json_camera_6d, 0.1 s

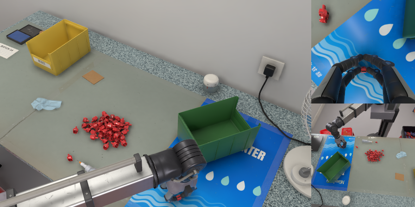R 63 274 960, -7 57 82, 92 -28 28, 0, tips 18 -6 146, 18 7 146, -18 15 146, -18 -12 147. Camera 899, 0 -70 -72
{"arm": {"position": [0.063, 0.274, 0.960], "rotation": [-0.388, -0.771, 0.505, 0.919, -0.282, 0.276], "gripper": 0.000, "thumb": [0.018, -0.006, 0.146], "index": [0.018, 0.007, 0.146], "middle": [-0.018, 0.015, 0.146], "ring": [-0.018, -0.012, 0.147]}}

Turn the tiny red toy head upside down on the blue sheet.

{"arm": {"position": [0.064, 0.272, 0.956], "rotation": [-0.381, -0.817, 0.433, 0.919, -0.281, 0.277], "gripper": 0.000, "thumb": [0.018, -0.004, 0.145], "index": [0.018, 0.004, 0.145], "middle": [-0.018, 0.009, 0.145], "ring": [-0.018, -0.007, 0.145]}}
